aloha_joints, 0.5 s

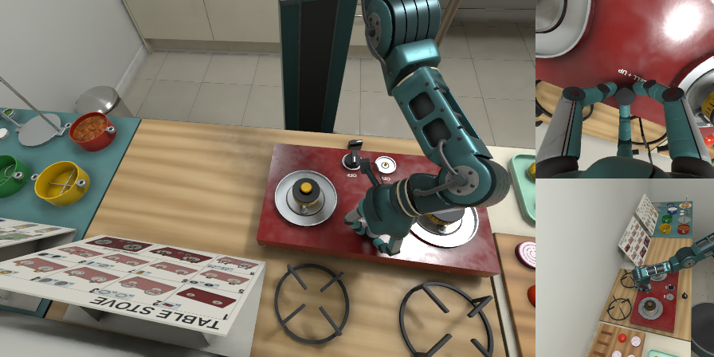R joints -8 54 31 -37 -101 -67, 607 11 78, 0 -1 -100, 28 96 0, 27, tips 0 -22 151, 19 11 151, -19 11 151. Torso joints 770. Base. Camera 789 -173 654, -50 -4 -87, 7 99 -8
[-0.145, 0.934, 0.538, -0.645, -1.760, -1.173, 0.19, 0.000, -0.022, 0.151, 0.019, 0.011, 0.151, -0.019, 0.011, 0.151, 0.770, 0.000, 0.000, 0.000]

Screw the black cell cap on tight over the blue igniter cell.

[-0.151, 0.852, 0.714, -0.679, -1.736, -1.358, 0.20, 0.000, -0.023, 0.151, 0.020, 0.012, 0.151, -0.020, 0.011, 0.151, 0.770, 0.000, 0.000, 0.000]
